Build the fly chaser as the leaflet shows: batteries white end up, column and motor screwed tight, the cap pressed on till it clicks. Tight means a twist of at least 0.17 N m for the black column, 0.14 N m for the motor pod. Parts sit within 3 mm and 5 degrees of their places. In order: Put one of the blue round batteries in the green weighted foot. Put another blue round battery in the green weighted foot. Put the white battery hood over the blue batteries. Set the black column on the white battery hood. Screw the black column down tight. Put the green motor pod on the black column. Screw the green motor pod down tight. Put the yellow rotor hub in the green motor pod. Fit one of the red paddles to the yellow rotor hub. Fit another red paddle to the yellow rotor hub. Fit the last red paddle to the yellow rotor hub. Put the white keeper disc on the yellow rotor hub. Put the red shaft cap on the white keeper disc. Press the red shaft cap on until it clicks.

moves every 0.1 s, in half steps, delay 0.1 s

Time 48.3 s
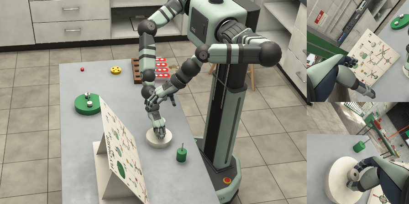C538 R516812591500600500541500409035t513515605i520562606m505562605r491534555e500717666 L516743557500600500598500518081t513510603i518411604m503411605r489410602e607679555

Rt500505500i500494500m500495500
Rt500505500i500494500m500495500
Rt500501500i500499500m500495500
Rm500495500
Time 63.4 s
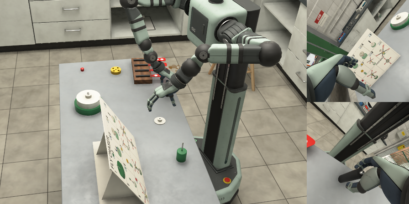C538 R529806679500600500600500490042t513512604i520566605m505566605r491534555e477697699 L516743557500600500598500518081t513510603i518411604m503411605r489410602e607679555

Rt500504500i500495500m500495500
Rt500504500i500495500m500495500
Rt500504500i500495500m501495500
Rt500504500i500495500m501495500
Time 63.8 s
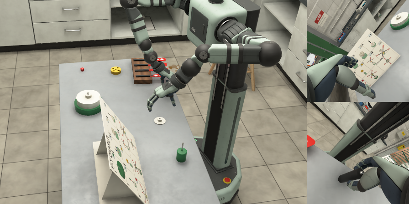C538 R529806679500600500600500490031t513517604i520560605m505560605r491534555e477697699 L516743557500600500598500518081t513510603i518411604m503411605r489410602e607679555

Rt500504500i500495500m500495500
Rt500504500i500495500m500495500
Rt500504500i500495500m500495500
Rt500499500i499500500m500495500
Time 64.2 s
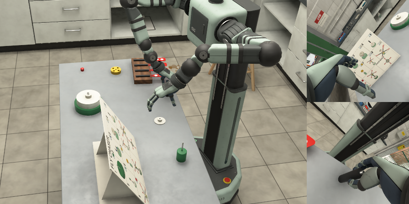C538 R529806679500600500600500490022t513520604i520555605m505554605r491534555e477697699 L516743557500600500598500518081t513510603i518411604m503411605r489410602e607679555

Rm500495500
Rt500504499i499497499m500499499
Rt500510498i500494499m500499499r500500499
Rr500500497
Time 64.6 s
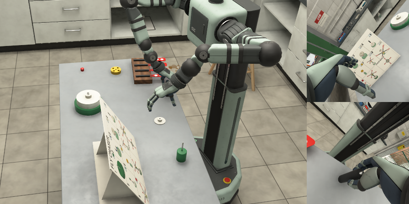C538 R529806679500600500600500490021t513519605i519554605m505550606r491534555e477697699 L516743557500600500598500518081t513510603i518411604m503411605r489410602e607679555

R500498502t501510498m500497499
R500494502
R502488502i499494498r500500498
R502482504m499496498r500500498
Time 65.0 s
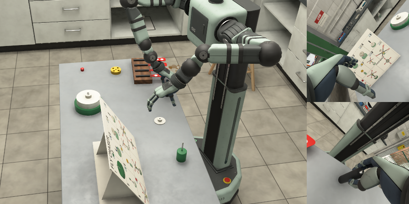C538 R529806679500600500600500490019t512521604i521553606m506552605r491534553e478697699 L516743557500600500598500518081t513510603i518411604m503411605r489410602e607679555

R498476502r500500498
R492470501500498500500t502510498r500500498e501474510
R480466498500494500500r500500498e503466508
R462464495500488500500r500501498e505460507
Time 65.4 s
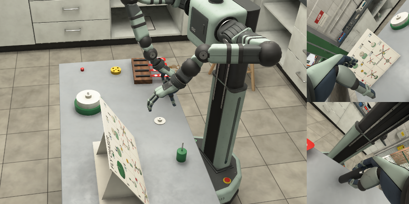C538 R528801679500600500600500491018t512521604i520553606m505551605r491534550e478692700 L516743557500600500598500518081t513510603i518411604m503411605r489410602e607679555

R442464493500482500500t502511498i498493498r500501498e510454499
R427466489500478500500e513454493
R413466488500476500500r500501499
R403464487500474500500r500501499
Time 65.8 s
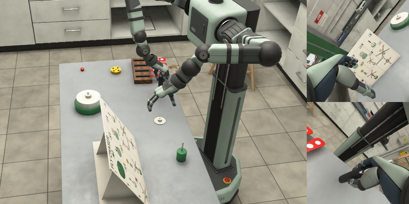C538 R517794677500600500600500502018t513521604i520553606m505551605r491535548e479683701 L516743557500600500598500518081t513510603i518411604m503411605r489410602e607679555

R401464487500472502500t501511497
R401464487500470502500i499492498r500501499
R401464487500470500500t501512497e529480448
R401464487500472500500e532488439
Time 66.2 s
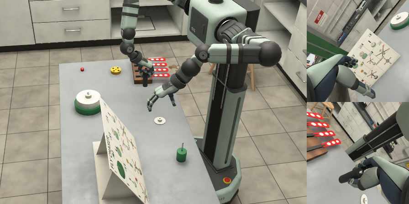C538 R496786674500600500598500522018t513521604i520554606m505551605r491536547e483676696 L516743557500600500598500518081t513510603i518411604m503411605r489410602e607679555

R401464487500472500500e527500444
R401464487500472500500i499491497e518516453
R403466489500472500500e511528463
R405466489500472502500e500536476
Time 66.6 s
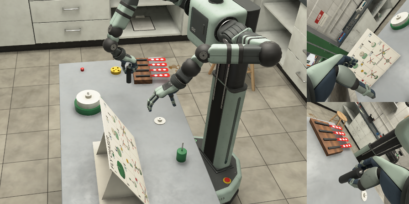C538 R475779670500600500591500541018t513522604i520553606m505551605r491536547e489675685 L516743557500600500598500518081t513510603i518411604m503411605r489410602e607679555

R415468490500476502500e491544489
R432474492500480500500e484548501
R450482497500484500500e484544503
R468488499498490502500e485534507
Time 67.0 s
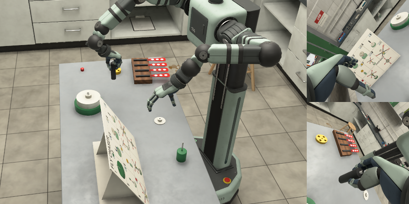C538 R458772667500600501582500557018t513521604i520553606m505551605r491536547e488683682 L516743557500600500598500518081t513510603i518411604m503411605r489410602e607679555

R484492501500496502500e491520505
hold
R500498502
R502500502498500500500
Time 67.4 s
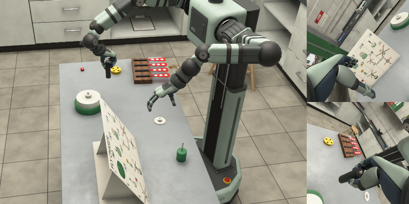C538 R453770667500600501579500561018t513521604i520553606m505551605r491536547e486686683 L516743557500600500598500518081t513510603i518411604m503411605r489410602e607679555

hold
B503500500
B512501500
B523503500
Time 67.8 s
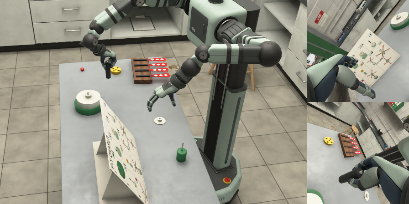C538 R453771667500600500579500561018t513521604i520553606m505551605r491536547e486687683 L516743557500600500598500518081t513510603i518411604m503411605r489410602e607679555

B534504500
B542505500
B546506500
B544506500
